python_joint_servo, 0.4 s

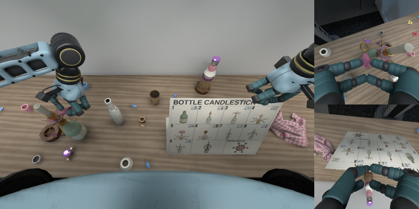R joints 55 89 -40 134 100 -101 -50, 333 -319 331, 0 0 -100, -9 100 0, 0, tips 1 1 132, 19 13 106, -19 13 106, -19 -13 105. L joints 87 63 -92 121 91 -115 -54, 333 306 260, -33 36 -87, 43 88 20, 14, tips 18 15 108, 19 -15 108, -19 -6 108, -19 6 108. Torso joints 776. Base. Head 0 60. Camera 119 0 679, 50 0 -87, 0 -100 0
right.servo_j([0.952, 1.561, -0.697, 2.334, 1.741, -1.754, -0.874])
right.gripper.move(0.000)
right.move_thumb(0.001, 0.001, 0.132)
right.move_index(0.019, 0.013, 0.106)
right.move_middle(-0.019, 0.013, 0.106)
right.move_ring(-0.019, -0.013, 0.105)
left.servo_j([1.511, 1.102, -1.611, 2.110, 1.595, -2.011, -0.950])
left.gripper.move(0.014)
left.move_thumb(0.018, 0.015, 0.108)
left.move_index(0.019, -0.015, 0.108)
left.move_middle(-0.019, -0.006, 0.108)
left.move_ring(-0.019, 0.006, 0.108)
torso.move(0.776)
base.move(0.000, 0.000, 0.000)
head.move(0.001, 1.050)

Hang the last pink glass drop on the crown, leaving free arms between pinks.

right.servo_j([0.947, 1.566, -0.702, 2.337, 1.737, -1.744, -0.877])
right.move_thumb(0.001, 0.000, 0.133)
left.servo_j([1.610, 0.873, -1.913, 2.074, 1.503, -2.022, -1.219])
left.gripper.move(0.000)
left.move_thumb(0.019, 0.012, 0.107)
left.move_index(0.019, -0.012, 0.106)
left.move_middle(-0.019, -0.004, 0.107)
left.move_ring(-0.019, 0.004, 0.107)
torso.move(0.779)
head.move(0.001, 1.049)
